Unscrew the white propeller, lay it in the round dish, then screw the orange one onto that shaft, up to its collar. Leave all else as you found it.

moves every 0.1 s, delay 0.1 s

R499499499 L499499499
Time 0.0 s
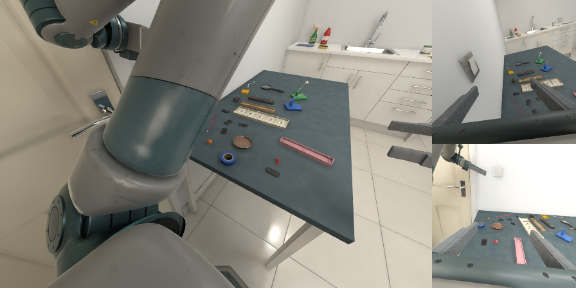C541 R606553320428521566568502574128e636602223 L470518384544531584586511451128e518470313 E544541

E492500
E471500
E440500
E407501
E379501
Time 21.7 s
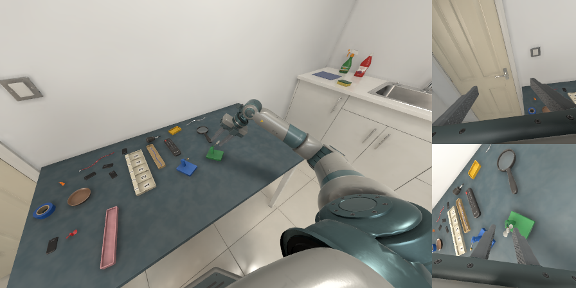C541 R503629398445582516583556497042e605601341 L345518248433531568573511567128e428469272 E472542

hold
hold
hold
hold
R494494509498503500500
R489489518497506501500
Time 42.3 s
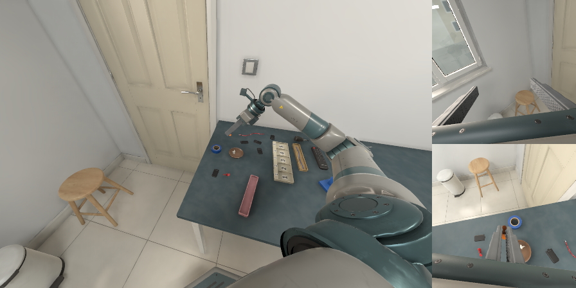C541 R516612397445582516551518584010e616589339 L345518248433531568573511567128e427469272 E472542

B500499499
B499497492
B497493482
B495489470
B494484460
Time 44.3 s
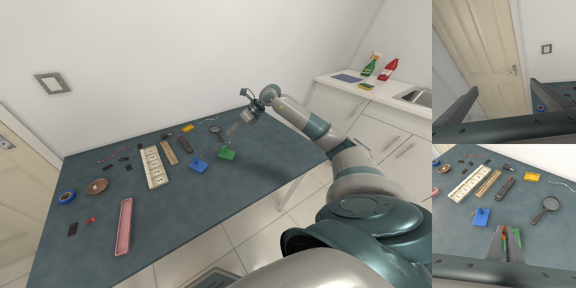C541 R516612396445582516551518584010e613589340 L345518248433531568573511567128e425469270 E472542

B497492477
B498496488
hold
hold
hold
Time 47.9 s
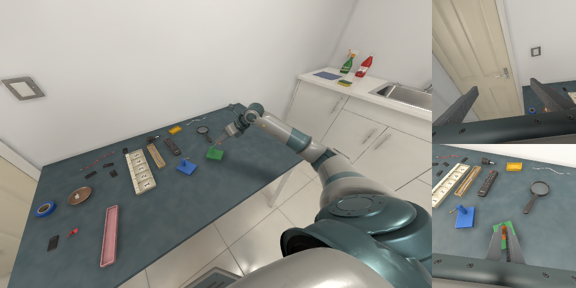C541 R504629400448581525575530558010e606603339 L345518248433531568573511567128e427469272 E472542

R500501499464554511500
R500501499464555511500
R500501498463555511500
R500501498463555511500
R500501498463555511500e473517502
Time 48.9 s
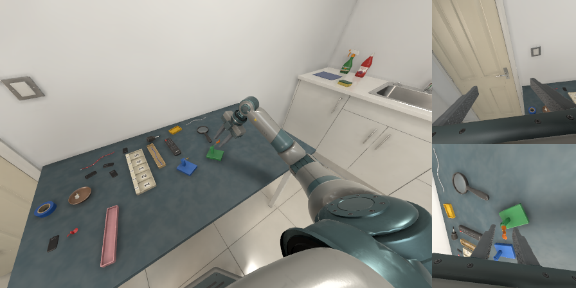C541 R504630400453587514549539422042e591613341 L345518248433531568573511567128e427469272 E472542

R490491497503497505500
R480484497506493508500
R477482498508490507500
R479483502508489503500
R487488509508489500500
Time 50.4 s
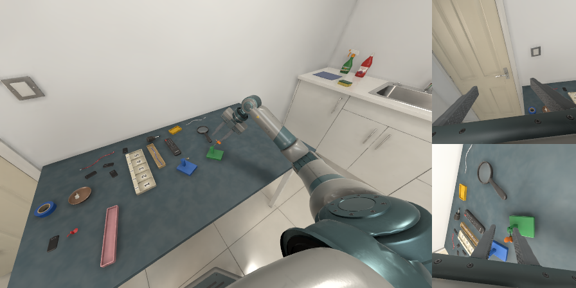C541 R503627404445582516572556460042e595611341 L345518248433531568573511567128e427469272 E472542

R487496472507489498500
R484492479507489498500
R483490488507489498500
R485488499507489498500
R488489508507489498500
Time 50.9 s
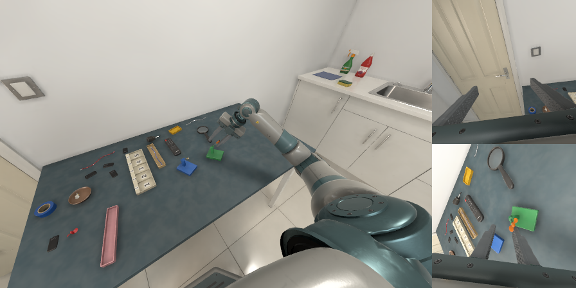C541 R497625396445582516579557480042e594610342 L345518248433531568573511567128e427469272 E472542

R494492516507489498500
R500495520507489498500
R506498520507489498500
R510502516507490498500
R513505508508490498500e507500497
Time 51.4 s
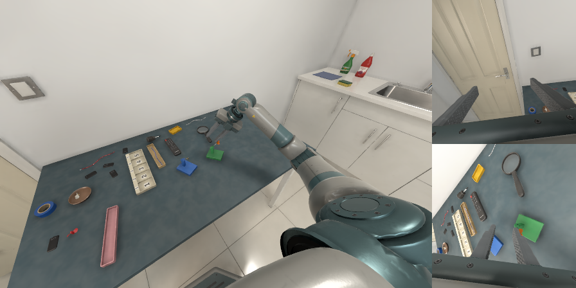C541 R496624403445582515583556496042e592607345 L345518248433531568573511567128e427469272 E472542

R514508498508490498500
R513510487508489498500
R510510479508489498500
R505508473507489498500
R500505471507489498500
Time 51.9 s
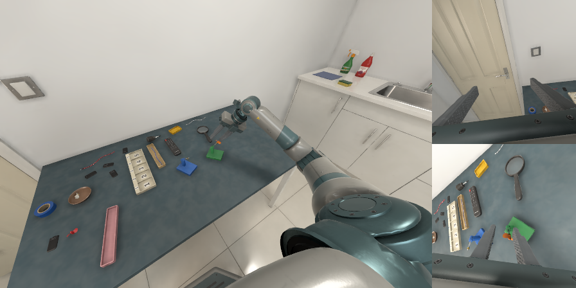C541 R501628399445582516583552517042e599608340 L345518248433531568573511567128e427469272 E472542

R494500474507489498500
R489495480507489498500
R486491489507489498500
R484489499507489498500
R486488509507489498500
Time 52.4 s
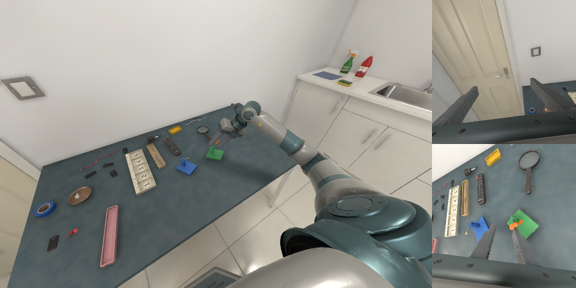C541 R497626392445582516581547536042e599608341 L345518248433531568573511567128e427469272 E472542

R490489516507489498500
R496492519507490498500
R502496519507490498500
R508502514507490498500
R514506507508489498500
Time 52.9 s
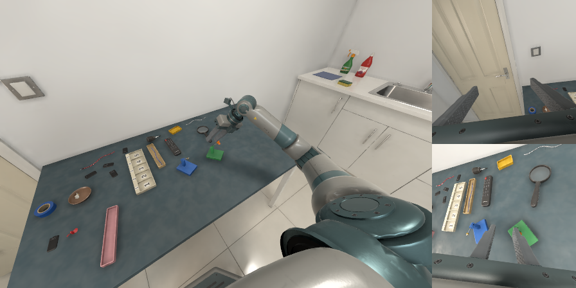C541 R496624400445582516575541552042e596605344 L345518248433531568573511567128e428469272 E472542

R517510497508489498500
R518512491508490498500
R516511492505493498500
R513508498
R508504502
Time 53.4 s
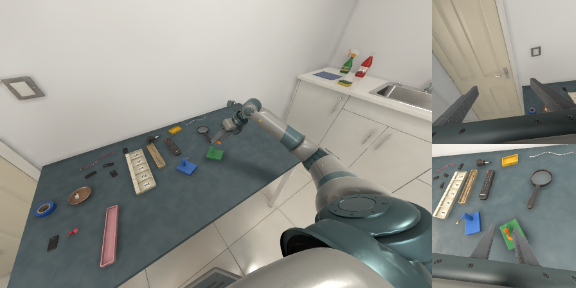C541 R502628399445582516569534564042e603604341 L345518248433531568573511567128e427469272 E472542

R503501502
hold
hold
hold
R499500487503496500500
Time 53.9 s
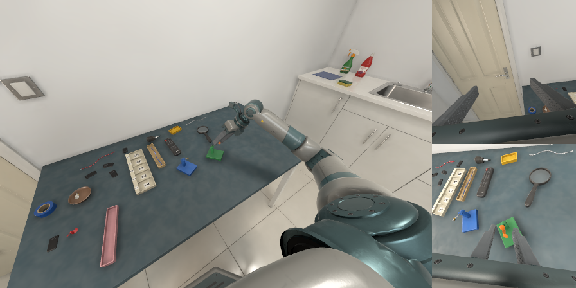C541 R504629399445582516569533565042e604604340 L345518248433531568573511567128e427469272 E472542

R499502476505493499500
R498502471507490498500
R495500474507490498500
R490496482507489498500
R485492490507489498500
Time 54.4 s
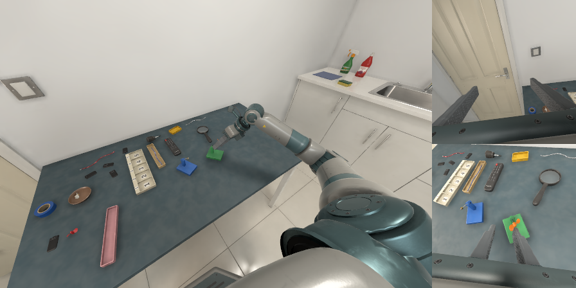C541 R501630390445582516560525576042e607604338 L345518248433531568573511567128e427469272 E472542

R483488499507489498500
R483486507507489498500
R487487513507489498500
R492490516507489498500
R501496516507489498500
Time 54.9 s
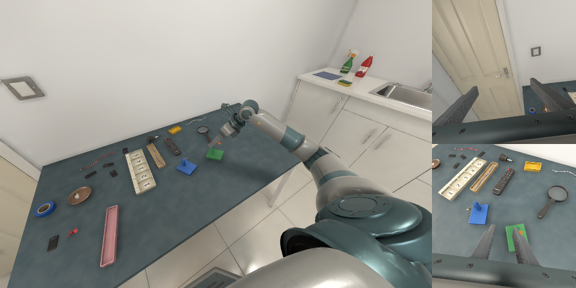C541 R496625394445582516547515587042e601603343 L345518248433531568573511567128e428469272 E472542

R509502514508489498500
R516508508508489498500
R521512502508490498500
R522515494507490498500
R521515488507490498500
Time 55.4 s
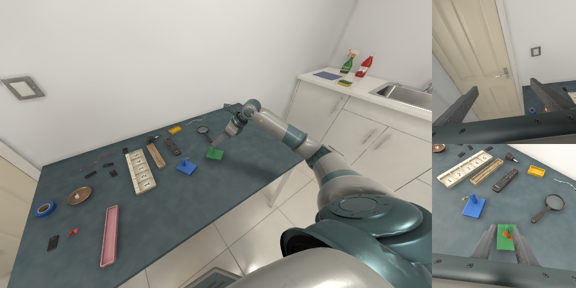C541 R503630396445582516533504594042e606601341 L345518248433531568573511567128e427469272 E472542

R515512483507489498500
R508508481508489498500
R499501481508489498500
R491496483507489497500
R484490489507489498500
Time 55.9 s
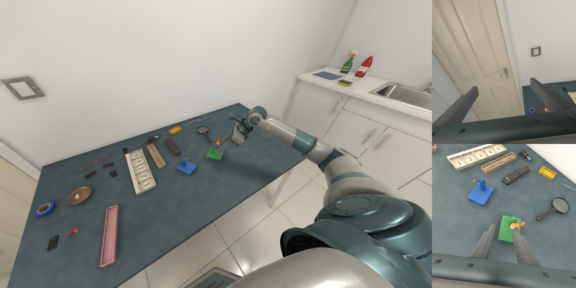C541 R504632390445582516518493598042e612600337 L345518248433531568573511567128e427469272 E472542

R481487495507489498500
R482487502507489498500
R485488508507489498500
R493492513507489498500
R501496516507489498500
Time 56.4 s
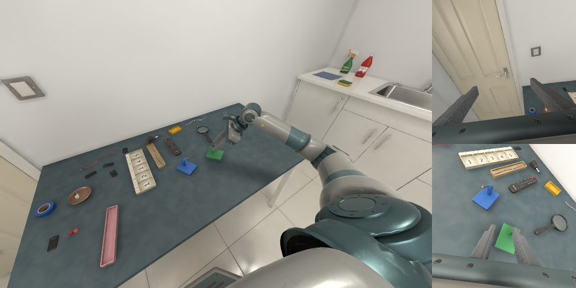C541 R499628391445582516503483599042e606600341 L345518248433531568573511567128e428469272 E472542

R511502517508490498500
R518507514508490498500
R523512508508490498500
R524514503508489498500
R521513496507489498500
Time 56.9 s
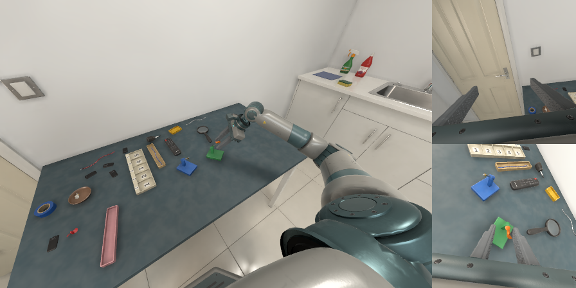C541 R506631397445582516488473595042e611597339 L345518248433531568573511567128e427469272 E472542

R515511490507489498500
R506506484507490497500
R498501481507490497500e504502495
R490496481507489497500
R484491484507489498500
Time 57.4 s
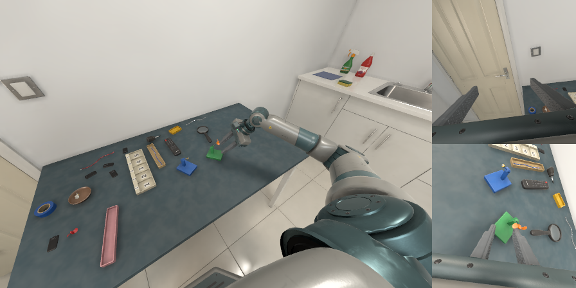C541 R508634392445582516472464589042e615597336 L345518248433531568573511567128e427469272 E472542

R481489491508489498500
R482487498507489498500
R487489506507489498500
R494491514507489498500
R502497519507489498500
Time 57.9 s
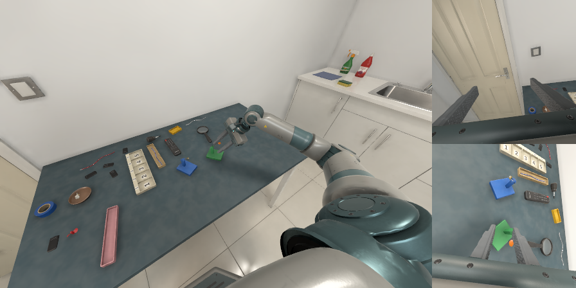C541 R502630392445582516457456579042e610597340 L345518248433531568573511567128e427469272 E472542

R508500521509487498500
R506499519517476496500
R501496514524465493471
R497495508521470494500
R497497502513482496500
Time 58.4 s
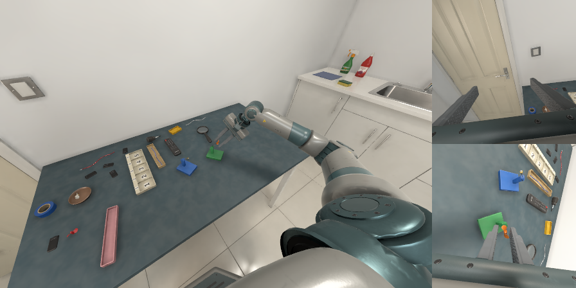C541 R503630399445582516430444545013e609595342 L345518248433531568573511567128e427469272 E472542

R499498500
hold
hold
hold
R499499499489516503497
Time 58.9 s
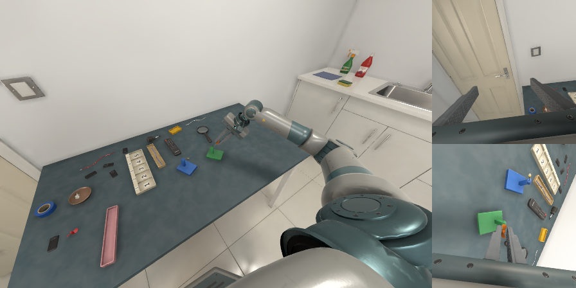C541 R503630399445582516429444542012e609594342 L345518248433531568573511567128e427469272 E472542

R499499499479532506500
R499499499471544509500
R499499499468548510500
R499499499467549510500
R499499499467549510500
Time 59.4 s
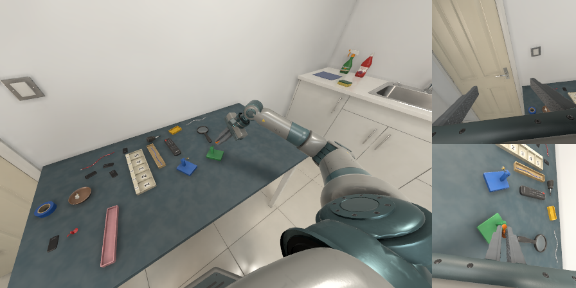C541 R503630399445582516471463588011e608597342 L345518248433531568573511567128e427469272 E472542

R499499499467549510500
R499499499468549509500e491514498
R499499499471543508500
R499499499476537507500
R499499499479532507500
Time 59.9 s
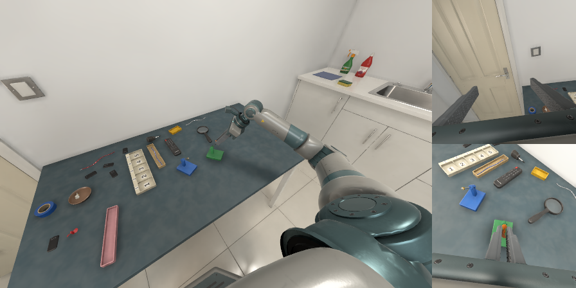C541 R504630399445582516536506593011e605601341 L345518248433531568573511567128e427469272 E472542

R499499499481529506500
R499499499487520504500
R499499499493511502500
R499499499497504501496
R499499499499502500509
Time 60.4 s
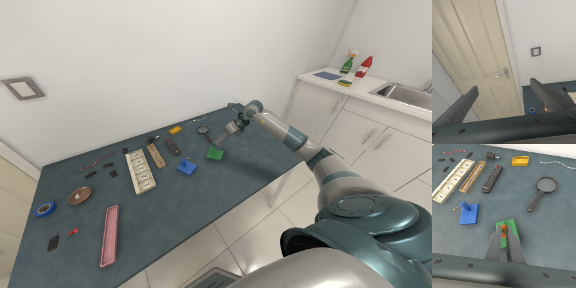C541 R503630399445582516558524578011e604603340 L345518248433531568573511567128e427469272 E472542

R500499499499501500497
hold
hold
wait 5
R501499499
hold
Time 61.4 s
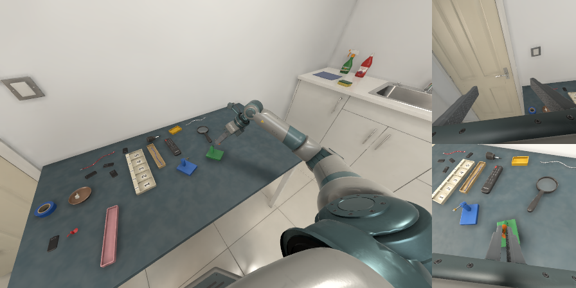C541 R503630399445582516558524578010e604603340 L345518248433531568573511567128e427469272 E472542

hold
R501499498500501500531
hold
hold
hold
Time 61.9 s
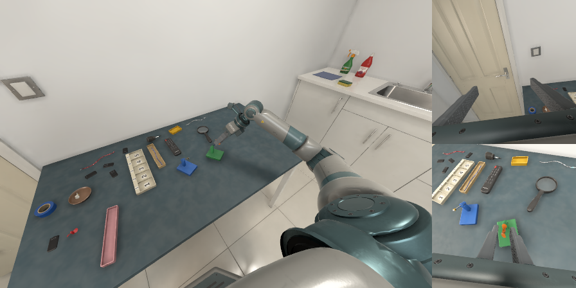C541 R504630399445582516558524578041e605603340 L345518248433531568573511567128e427469272 E472542

R500498499500500500503
R503493498
R507486497500500500512
R513477495
R516469494500500500511
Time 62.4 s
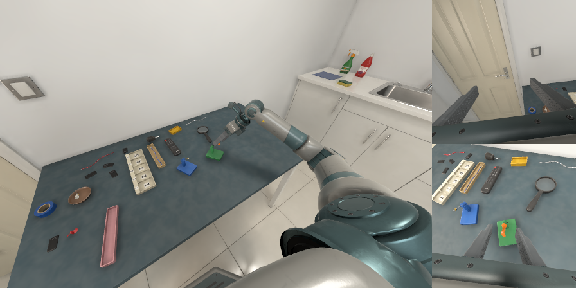C541 R505627399445582516559524577056e607601340 L345518248433531568573511567128e427469272 E472542

R516464493
R516462494
R514465494
R511468495
R507477496
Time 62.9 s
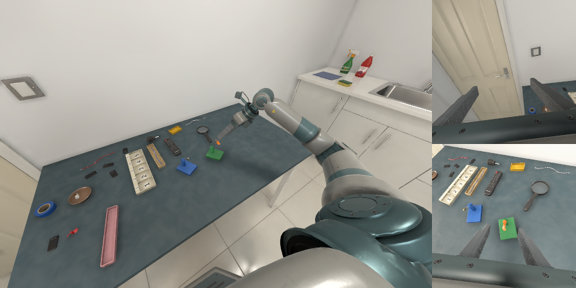C541 R512612397445582516559524577067e612593341 L345518248433531568573511567128e427469272 E472542

R504487498500500500503
hold
hold
hold
hold
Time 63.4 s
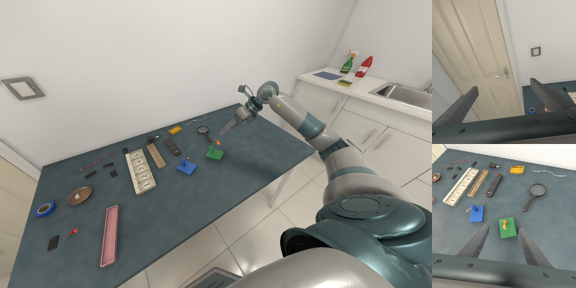C541 R513609397445582516559524577070e612592341 L345518248433531568573511567128e427469272 E472542

hold
hold
hold
hold
hold
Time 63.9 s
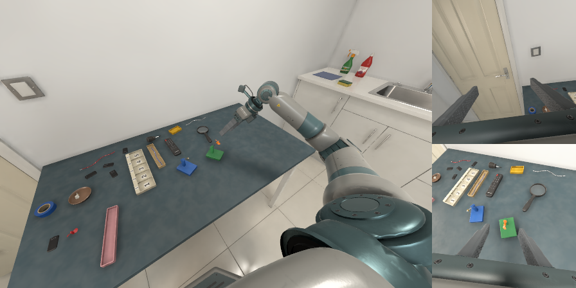C541 R513609397445582516559524577070e612592341 L345518248433531568573511567128e427469272 E472542

hold
hold
hold
hold
hold
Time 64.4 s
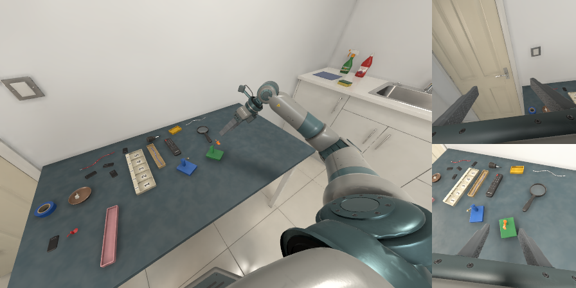C541 R513609397445582516559524577070e612592341 L345518248433531568573511567128e427469272 E472542

done
